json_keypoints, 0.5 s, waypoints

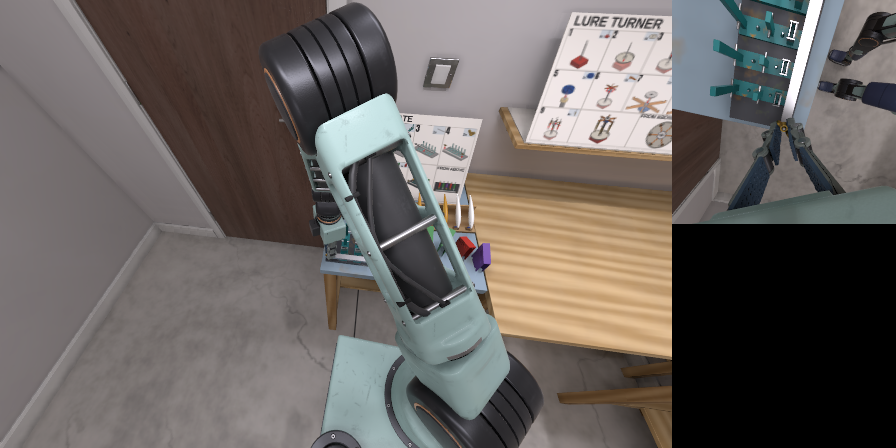R 377 243 50, 0 1 -100, -85 -52 0, 13. Base. Camera -9 149 741, 58 11 -81, 19 -98 0
{"arm": {"points": [377.1, 241.9, 169.5, 390.5, 251.5, 49.6, 362.5, 234.2, 49.6]}, "base": [0.0, 0.0, 0.000]}

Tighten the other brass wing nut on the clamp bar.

{"arm": {"points": [377.3, 243.3, 169.2, 404.0, 254.2, 49.1, 349.0, 232.4, 49.4]}, "base": [0.0, -0.1, 0.000]}
